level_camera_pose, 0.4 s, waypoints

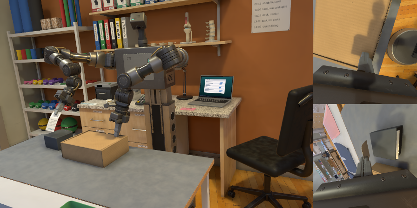R -589 353 1386, -39 71 -58, 40 70 59, 0. L -239 450 1235, -29 96 -4, 46 17 87, 0. Base. Camera 546, -2 24 97, 100 7 0
R353588596461571442540570559000 L440613559471596496546517587000 B500500500

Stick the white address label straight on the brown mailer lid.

R371588584462571441539570560000 L440614559471596496546517587000
